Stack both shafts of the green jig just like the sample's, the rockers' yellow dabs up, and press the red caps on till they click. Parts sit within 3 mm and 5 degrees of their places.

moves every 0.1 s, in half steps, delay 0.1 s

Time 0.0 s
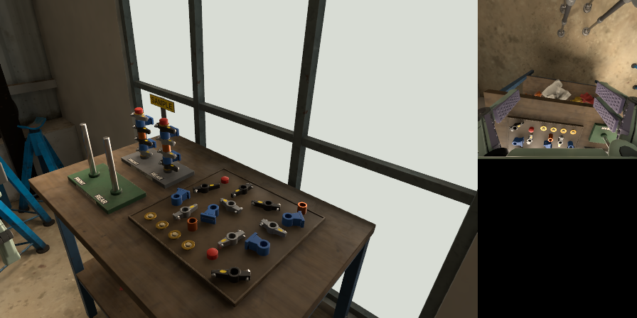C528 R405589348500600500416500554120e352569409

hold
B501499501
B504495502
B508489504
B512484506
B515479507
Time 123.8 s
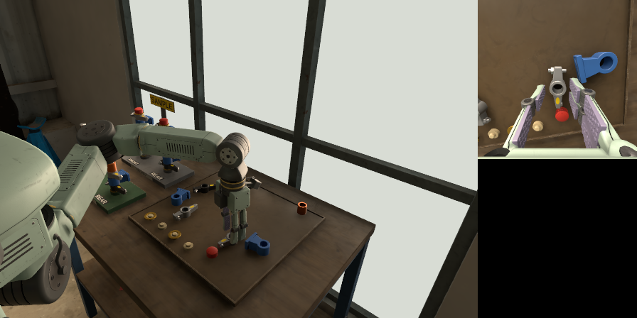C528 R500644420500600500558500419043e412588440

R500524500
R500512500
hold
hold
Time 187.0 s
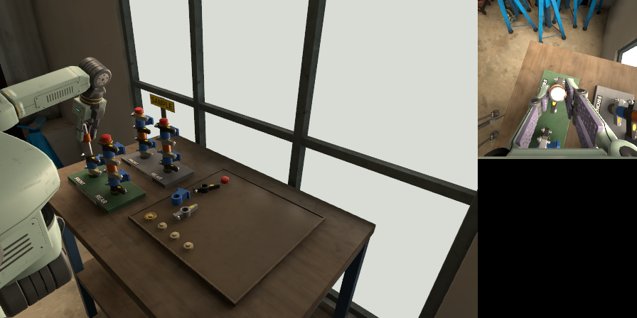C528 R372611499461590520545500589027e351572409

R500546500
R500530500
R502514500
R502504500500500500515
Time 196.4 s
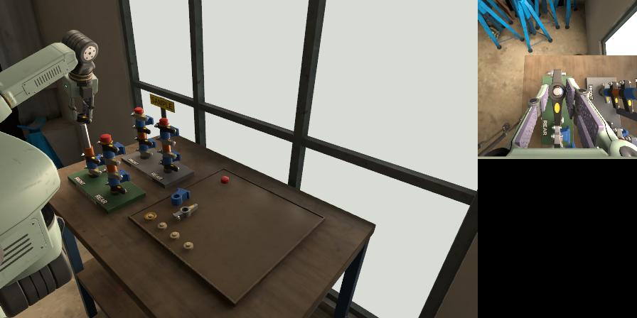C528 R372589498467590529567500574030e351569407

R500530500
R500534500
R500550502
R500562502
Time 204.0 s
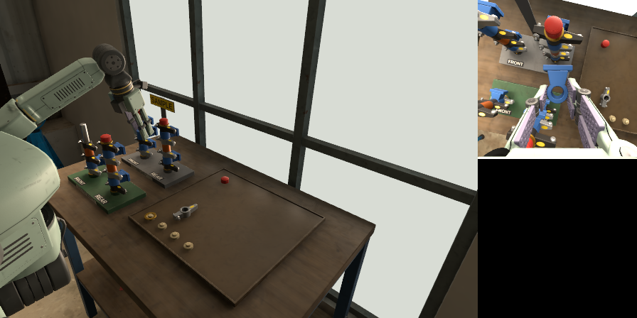C528 R419594488517595526585499448034e354581417

R381450545502518502500
R378464540502518502500
R369476533500516502500e487474475
R372490524500514502500e487478475
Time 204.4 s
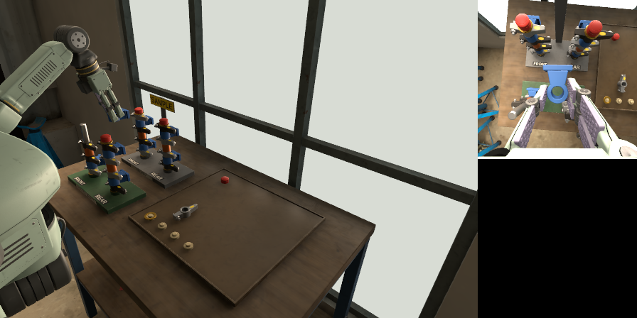C528 R397586496520595524579499438034e352580415

R383502515500510502500
R406512506500506502500
R436512500
R466508498
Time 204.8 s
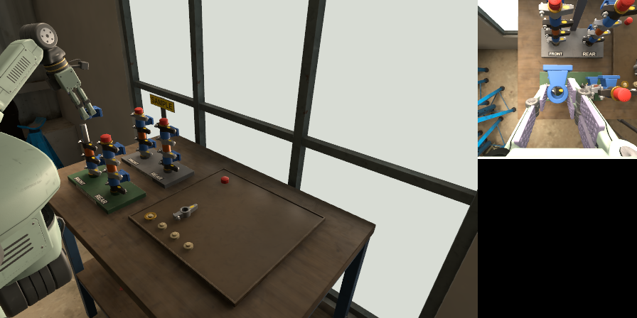C528 R372586498521595523574499433034e349578410

R488506500
hold
hold
hold
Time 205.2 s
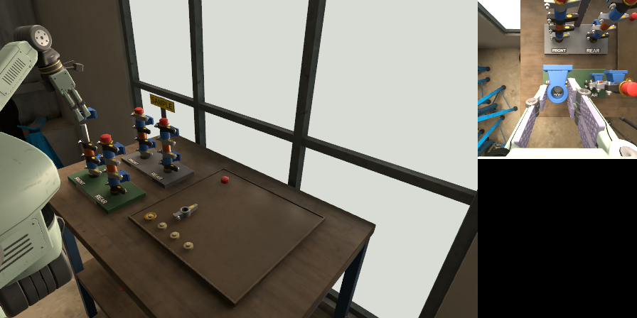C528 R371587498521595523574500433034e348579409

hold
R502506500
R502516500
R500524500
R500528500
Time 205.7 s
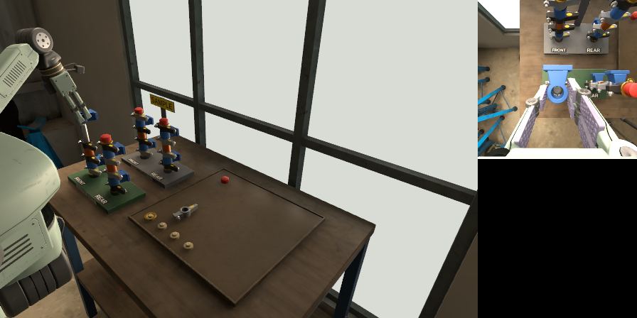C528 R371590498521595523574500433034e347580409

R500534500
R500542500
R500554500
R500560500
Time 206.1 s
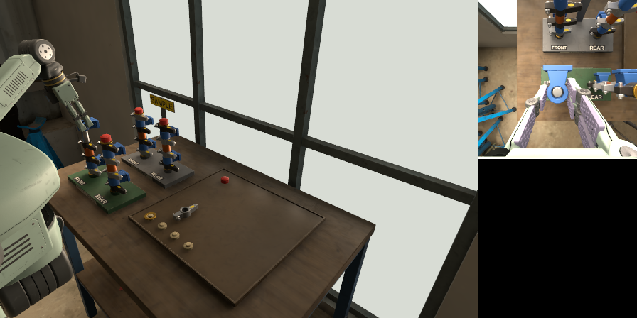C528 R371600498520595523574500433034e343586407

R500548502
R500532500500502500500
R500516500
R500506500500500500514
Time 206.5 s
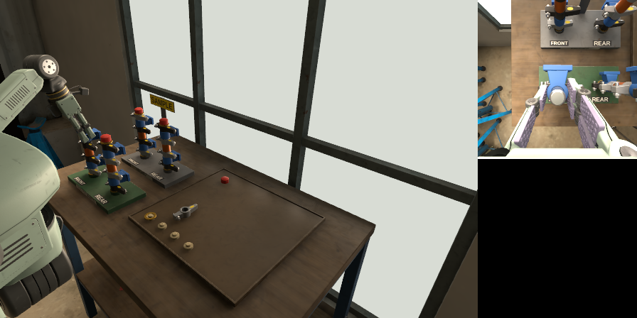C528 R371607498521595523574500433034e341591406

hold
hold
hold
hold
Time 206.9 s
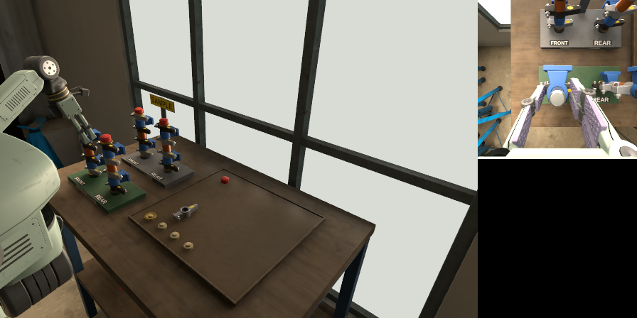C528 R371607499521595523574500433048e341591406

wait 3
R498492498
R497482494
R489468477e491472475
R480460454e480462456
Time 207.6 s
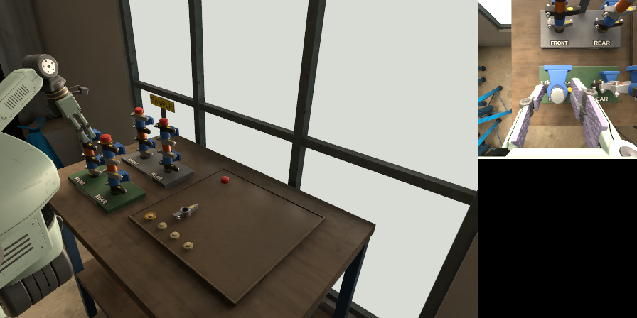C528 R370605498521595523574500433048e340588405

R479464416500496500500
R490478386500488500500e449482400
R514500373500474500500e448478378
R543520376498460500540e461482384
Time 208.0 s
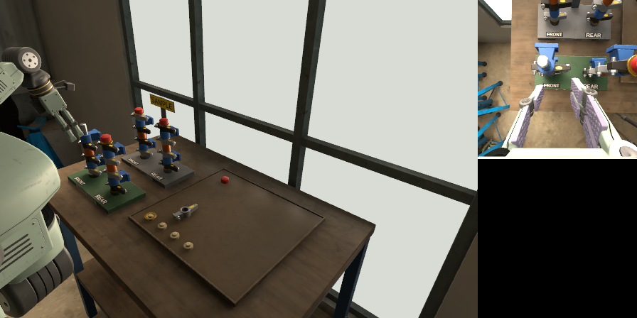C528 R367599482519595524577501436048e333584391

R571536390496450499540e479482412
R593546404496446499540
R609548420498444498540
R619552435500444498537e513468504
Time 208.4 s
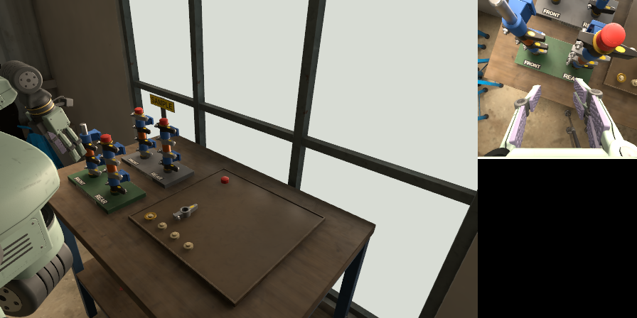C528 R383607456508595529595501470066e328577369

R625552450502444498500e521480552
R628550462504444498500e531498601
R631548471506444499500e551494633
R631544481508446499500e580476641
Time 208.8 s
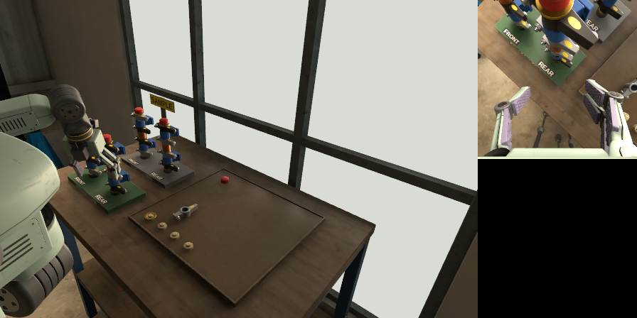C528 R409617446495594533599501512099e335574387

R630542490510448501500e607468644
R625540496510450503500e630464633
R626538504510450503500e655454611
R631536512511448505500e676456597
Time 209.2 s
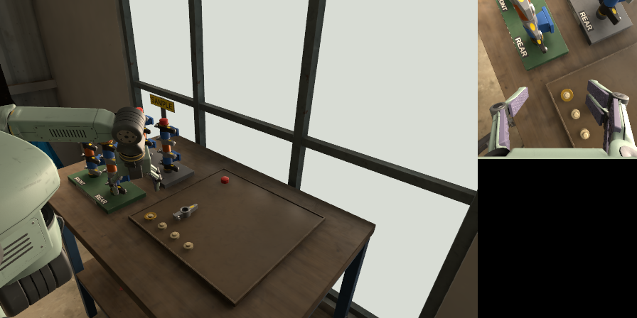C528 R436627444480592534587501548099e363565415

R621530517508460503500e658504589
R603526521506476501500e619556582
R573522521502488500500e580560558
R540516515e542532527
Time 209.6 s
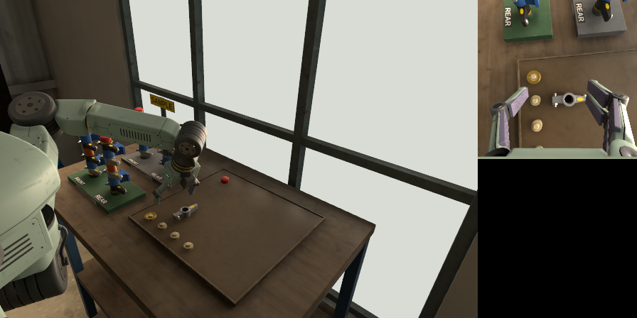C528 R460633447468589533572500569099e391571431

R515506508e513510508
R504502503502500498500e504506503
Re498502500
hold
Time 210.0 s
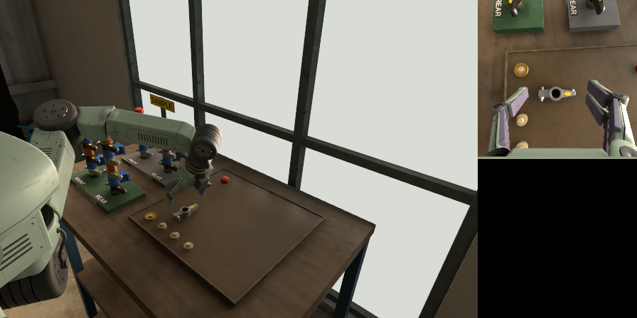C528 R464634449468589533571500570099e393572433

hold
hold
R500522500
R500542500
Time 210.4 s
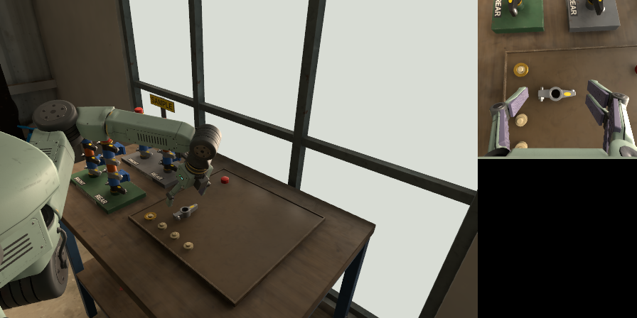C528 R464635449468589533571500570099e393573433

R500552500
R502546500
R500532498
R500522500
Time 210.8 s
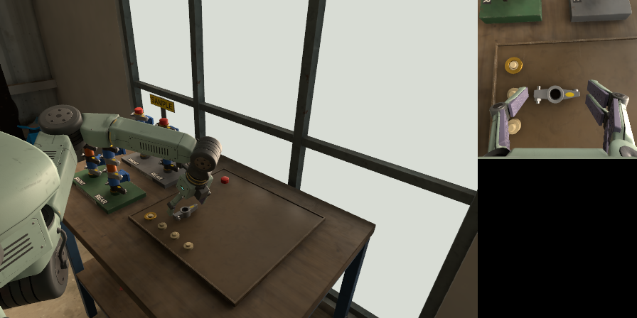C528 R464645449468589533571500570099e394577435

R500512500
hold
hold
R500500500500502500477
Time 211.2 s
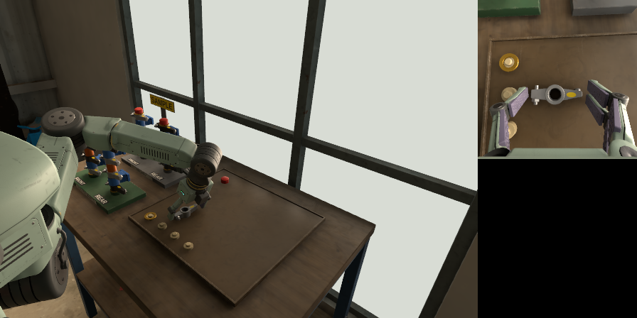C528 R464647449468589533571500570099e394577435

R500500500
hold
hold
hold
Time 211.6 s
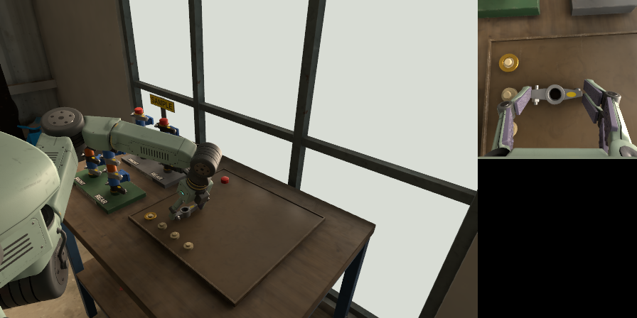C528 R464647449468589533572500569086e394577435

hold
hold
hold
hold
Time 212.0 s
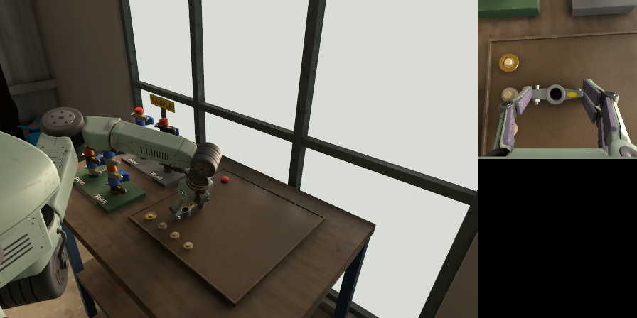C528 R464647449468589533572500570085e394577435

hold
R500492500
R500482502
R499460508
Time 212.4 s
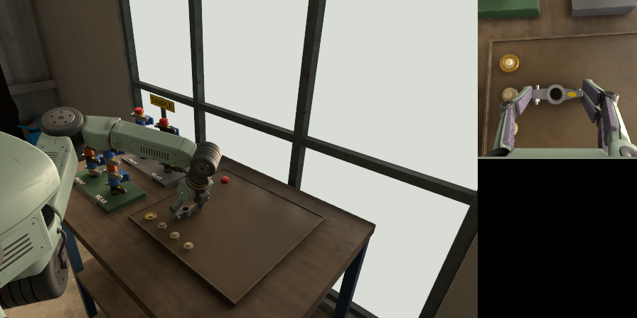C528 R464645449469589533572500569085e394577435

R496438517
R488414534500506500500
R476402549498514500500
R460398564498528500500e442478471
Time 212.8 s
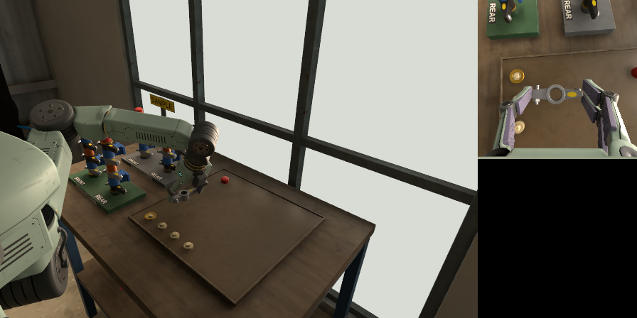C528 R461628456470589534575500566085e389570431

R447400571498542500500
R433406573500552498500
R424414572500554498500
R414420569500554500500
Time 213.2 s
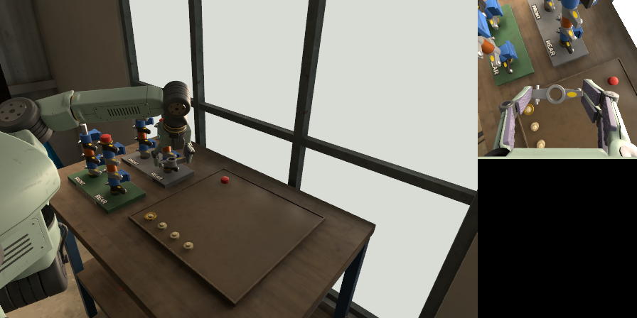C528 R448608471485590540594500535085e371569423

R410428568500554502500
R401432565500554502500
R395440560500554500500
R388450555502554500500
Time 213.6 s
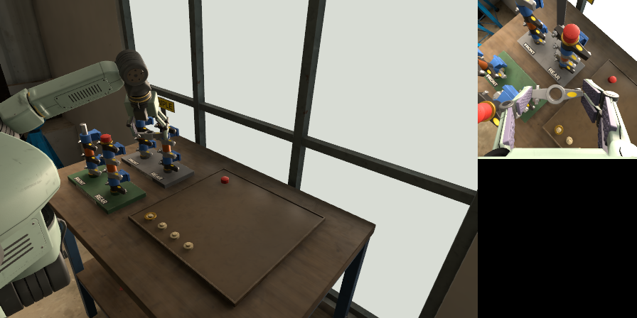C528 R427594485502591542600500496085e356575415

R383458549504554501500
R377466544504556501500e457542477
R372474536502556500500
R369488529502554500500
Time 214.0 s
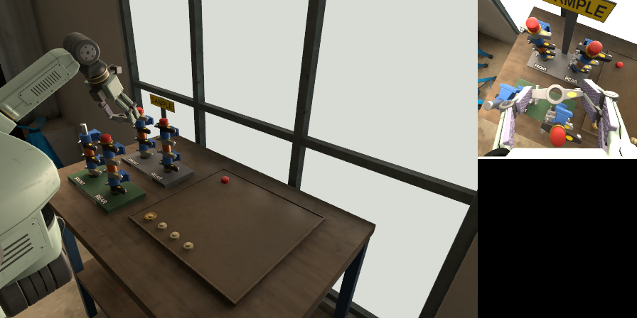C528 R401586495520590539590499457085e346583410

R370496521504548501500
R384506511504536501500e477512475
R406512504502520502500e481496474
R440510504500508502500e490494483
